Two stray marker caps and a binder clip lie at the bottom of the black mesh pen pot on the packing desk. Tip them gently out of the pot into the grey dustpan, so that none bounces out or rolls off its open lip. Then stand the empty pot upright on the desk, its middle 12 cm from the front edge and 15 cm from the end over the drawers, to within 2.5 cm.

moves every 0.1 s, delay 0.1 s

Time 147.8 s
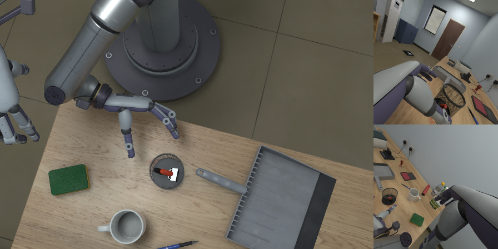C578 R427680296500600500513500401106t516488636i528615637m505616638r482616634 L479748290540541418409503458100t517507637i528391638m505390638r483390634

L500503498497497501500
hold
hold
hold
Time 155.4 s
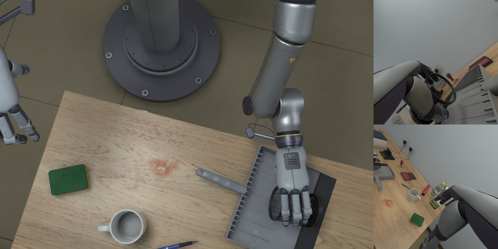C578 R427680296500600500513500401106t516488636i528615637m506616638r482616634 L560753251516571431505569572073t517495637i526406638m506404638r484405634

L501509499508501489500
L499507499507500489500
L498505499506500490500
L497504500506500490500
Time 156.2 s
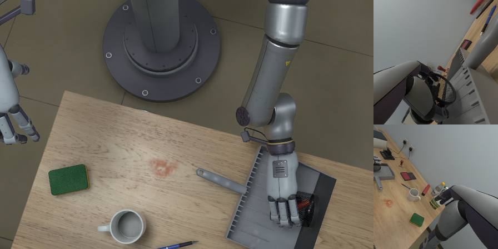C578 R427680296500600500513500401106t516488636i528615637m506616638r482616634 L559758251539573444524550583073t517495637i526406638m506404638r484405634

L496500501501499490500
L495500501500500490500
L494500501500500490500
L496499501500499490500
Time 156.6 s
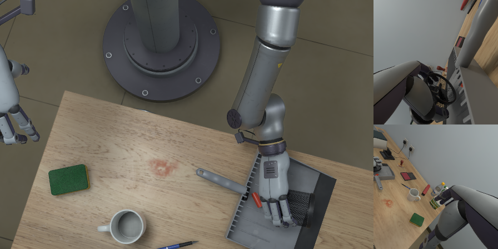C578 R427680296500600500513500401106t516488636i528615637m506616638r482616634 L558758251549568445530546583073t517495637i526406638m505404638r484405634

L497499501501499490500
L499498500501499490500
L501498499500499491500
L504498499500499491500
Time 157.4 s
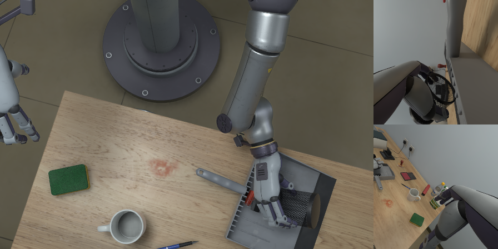C578 R427680296500600500513500401106t516488636i528615637m506616638r482616634 L561756251568551447540535585073t517495637i526406638m505404638r484405634

L504499499500499495500
L502499500500500497500
hold
hold
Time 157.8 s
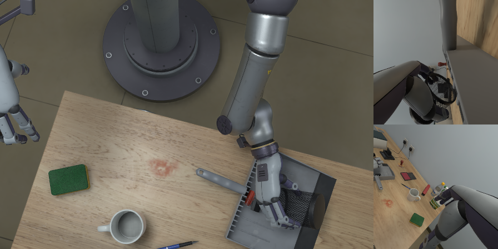C578 R427680296500600500513500401106t516488636i528615637m505616638r482616634 L563755251572546448542532585073t517495637i526406638m505404638r484405634

hold
L500494500500500501500
L499487500500500504500
L498481500500501509500
L497479501500501514500
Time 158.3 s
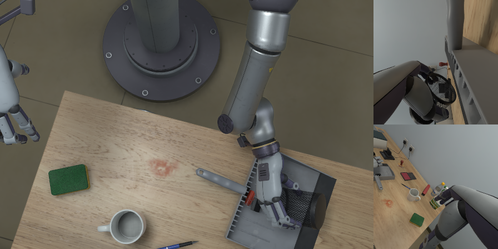C578 R427680296500600500513500401106t516488636i528615637m505616638r482616634 L562752251570548448541533585073t517495637i526406638m506404638r484405634

L494480503500501517500
L490483504501502518500
L486485505501502519500
L482486507500501520500
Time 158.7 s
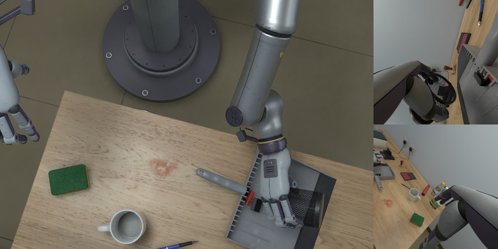C578 R427680296500600500513500401106t516488636i528615637m505616638r482616634 L559745252556563446534542584073t517495637i526406638m505404638r484405634

L477487508500501520500
L474489509500501519500
L470491510500500519500
L466492512500500519500
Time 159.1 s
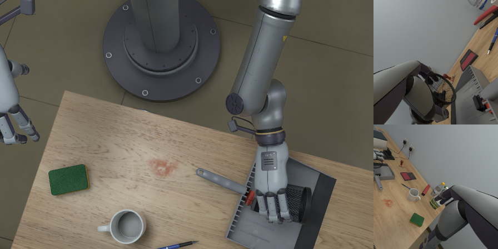C578 R427680296500600500513500401106t516488636i528615637m505616638r482616634 L549740255534577446521550584073t517495637i526406638m505404638r484405634

L462493513500500519500
L459495514500499519500
L456495515500499519500
L455496516500499519500
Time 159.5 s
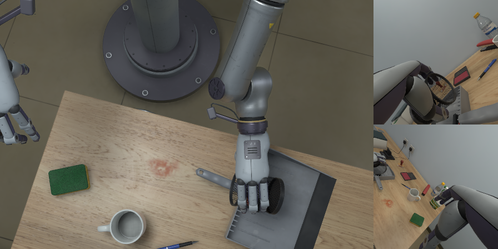C578 R427680296500600500513500401106t516488636i528615637m506616638r482616634 L531737261511583446505554584073t517495637i526406638m505404638r484405634

L453497516501499519500
L453497516501499519500
L453497516500498519500
L454498516500498519500
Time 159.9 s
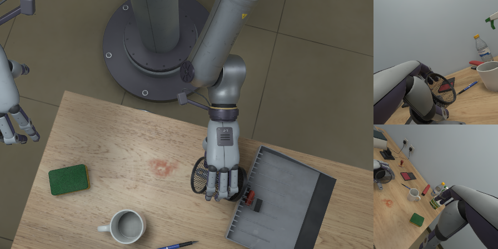C578 R427680296500600500513500401106t516488636i528615637m505616638r482616634 L510736268488583446488553584073t517495637i526406638m505404638r484405634

L454499516501498519500
L454500516501498519500
L454502516502498519500
L453503517502497519500
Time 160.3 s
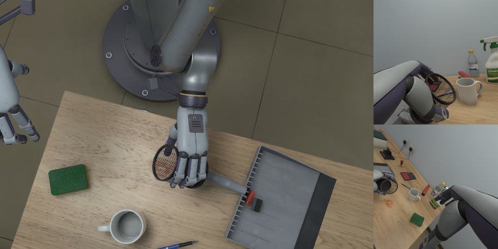C578 R427680296500600500513500401106t516488636i528615637m505616638r482616634 L489735275466577446471546584073t517495637i526406638m505404638r484405634

L454505517502497519500
L456507516502497519500
L461508514502497518500
L463510512502497518500
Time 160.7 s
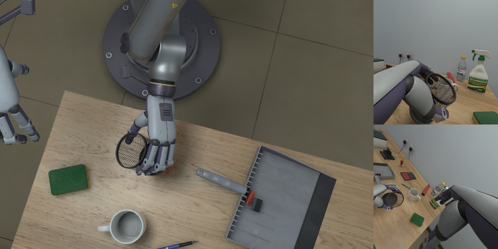C578 R427680296500600500513500401106t516488636i528615637m506616638r482616634 L466737282446565446454531583073t516495637i526406638m505404638r484405634

L467512511502497519500
L471512511503496519500
L475514510503496519500
L477517508503497518500
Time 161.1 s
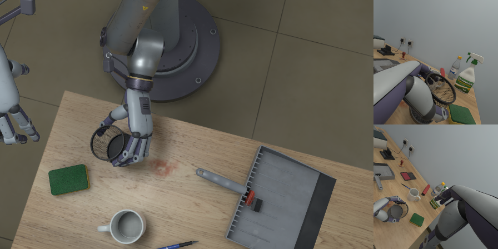C578 R427680296500600500513500401106t516488636i528615637m505616638r482616634 L453741287435551445444516581073t516495637i526406638m505404638r484405634

L480523507503498513500
L483527506502498509500
L490525504
L497517501
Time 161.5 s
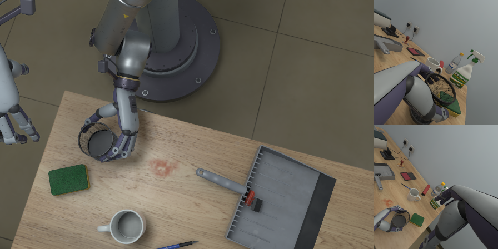C578 R427680296500600500513500401106t516488636i528615637m505616638r482616634 L444750290427539443439501579073t516495637i526406638m505404638r484405634

L501511500
L501508500500500500500
hold
L500501500
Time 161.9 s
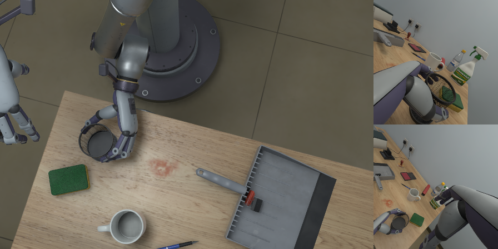C578 R427680296500600500513500401106t516488636i528615637m505616638r482616634 L443756290427538443439500579073t516495637i526406638m506404638r484405634

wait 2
Lt500491500i500504500m500503499r500501500
Lt499500500i500501500m500501500r500501500
Lt500501500i500499500m500499500r500499500
Lt500501500i500498500m500498500r500498500
Lt500501500i500498500m500497500r500497500
Lt500502500i500497500m500497500r500497500
Lt500506500i501492500m500494500r499492500
Lt500504500
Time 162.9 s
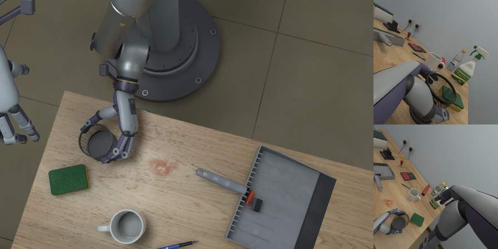C578 R427680296500600500513500401106t516488636i528615637m506616638r482616634 L443756290427538443439500579079t517498637i527403638m506401638r484402634

Lt500502500m500496500
Lt500499500
L502499502t500504500i500495500m500495500r500495500
L505499504t500509500i501491500m500489500r499490500
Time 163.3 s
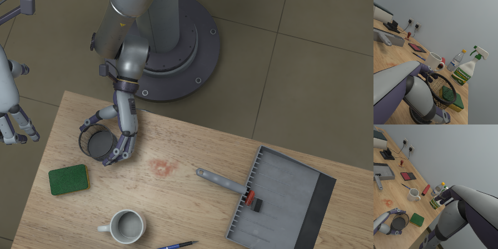C578 R427680296500600500513500401106t516488636i528615637m506616638r482616634 L443756290427538443439500579089t517502636i527396638m505396638r483395634

L510498508t500510499i501493500m500489500r499490500
L516495512t500506499i501494499
L521491516
L525486519r500499500
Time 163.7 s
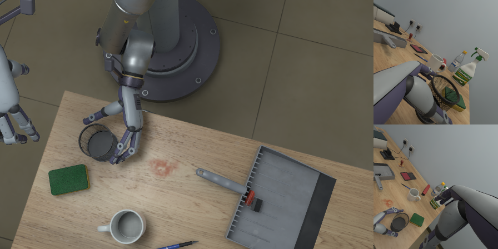C578 R427680296500600500513500401106t516488636i528615637m506616638r482616634 L448755294427538443438500579105t516512636i528388638m506385638r482385634

L526481520
L522479517
L516482512
L511487508
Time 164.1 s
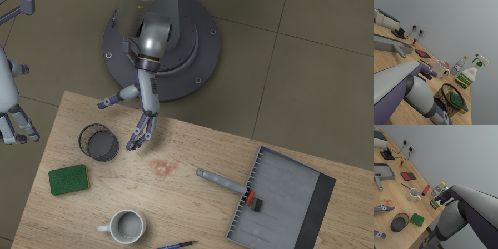C578 R427680296500600500513500401106t516488636i528615637m505616638r482616634 L458747302427538443439500579105t516512636i528385637m505384638r482384634

L505493504
hold
hold
hold
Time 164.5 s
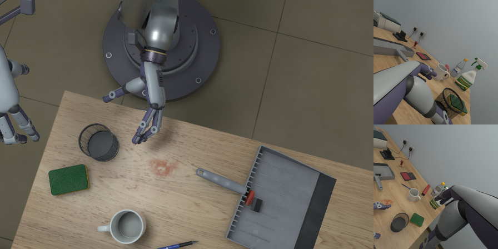C578 R427680296500600500513500401106t516488636i528615637m506616638r482616634 L461744304427538443439500579105t516512636i528385637m505384638r482384634

L500500500
hold
hold
hold
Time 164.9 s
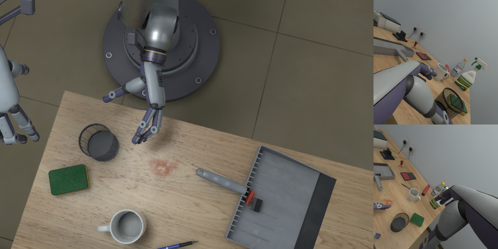C578 R427680296500600500513500401106t516488636i528615637m506616638r482616634 L461744304427538443439500579105t516512636i528385637m506384638r482384634

hold
hold
hold
hold
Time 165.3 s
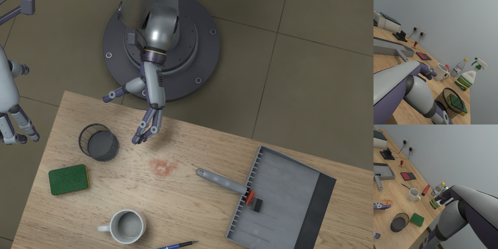C578 R427680296500600500513500401106t516488636i528615637m505616638r482616634 L461744304427538443439500579105t516512636i528385637m505384638r482384634

done
